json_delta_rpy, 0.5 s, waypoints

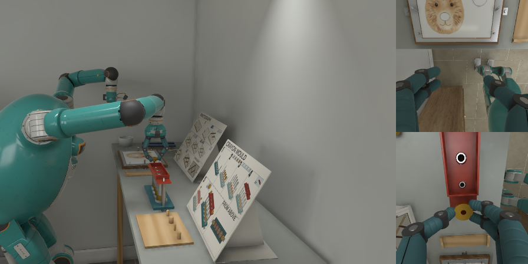R 482 -81 959, 0 1 -100, -100 -6 0, 19, tips 0 -18 144, 12 19 146, -12 18 146. L 303 360 1045, 0 0 -100, 0 -100 0, 70, tips 0 44 146, 12 -43 147, -12 -43 147. Camera 304 -1698 1392, 21 96 -19, 98 -21 4

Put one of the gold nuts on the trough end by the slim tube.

{"right": {"position": {"x": -0.1, "y": 0.0, "z": -5.5}, "grip": 0.03, "thumb": {"thumb_x": 0.0, "thumb_y": 24.0, "thumb_z": -11.0}, "index": {"index_x": 0.0, "index_y": -22.0, "index_z": -9.0}, "middle": {"middle_x": 0.0, "middle_y": -20.8, "middle_z": -8.7}}, "left": {"position": {"x": -0.1, "y": 0.0, "z": -0.1}, "thumb": {"thumb_x": 0.0, "thumb_y": -0.3, "thumb_z": 0.2}, "index": {"index_x": 0.0, "index_y": 0.0, "index_z": 0.2}, "middle": {"middle_x": 0.0, "middle_y": 0.0, "middle_z": 0.2}}}
